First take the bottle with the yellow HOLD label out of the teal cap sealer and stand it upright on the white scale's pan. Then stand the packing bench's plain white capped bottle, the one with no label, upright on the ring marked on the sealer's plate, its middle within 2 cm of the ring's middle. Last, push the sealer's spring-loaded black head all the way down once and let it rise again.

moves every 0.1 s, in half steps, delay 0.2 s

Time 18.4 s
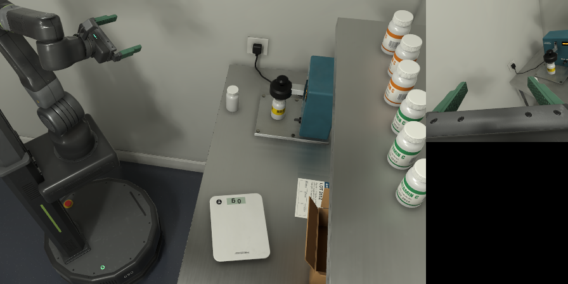C552 R429697504566529569561533428110e320679526

hold
R511508502503498501500
R524520503504496499496
R544538504507496500500
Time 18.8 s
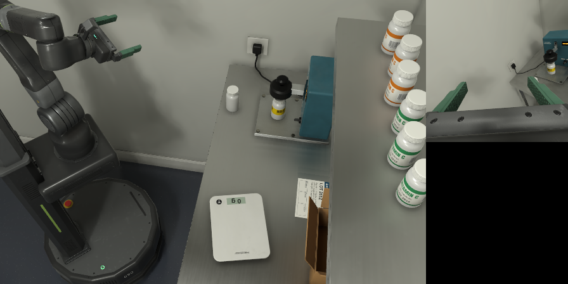C552 R429697504566529569561533428110e320679526

R562554506510496500494
R576564508513496501500
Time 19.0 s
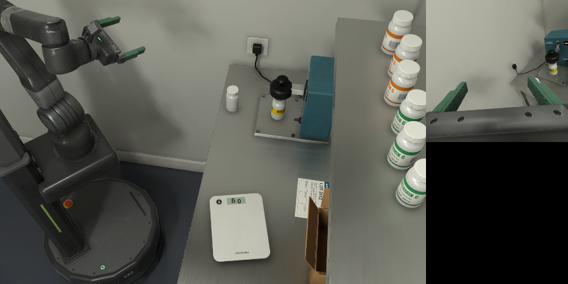C552 R433701504565527571562535430110e322676521

R582570507510498500500
R585572507507502500500
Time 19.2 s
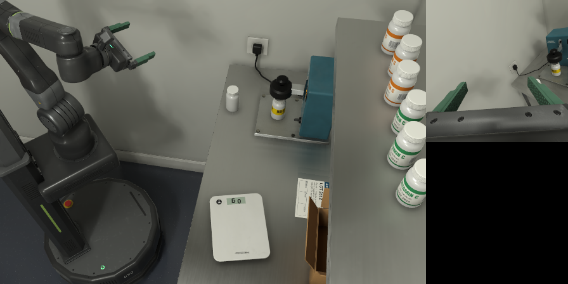C552 R439706505564524573563538432110e325675518

R585574507506504501500
R585574507501506502489
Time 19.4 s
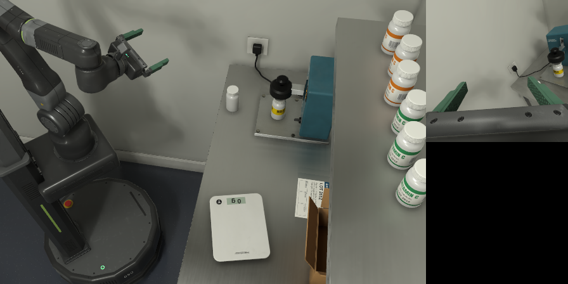C552 R450715506564521574563541434109e337670507

R584574506498506501491
R584576506496508501500
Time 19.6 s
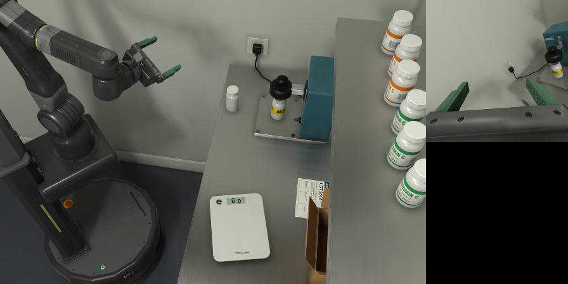C552 R459723507565521573562542433098e346668501

R585576504496510501500
R585574504493510500497
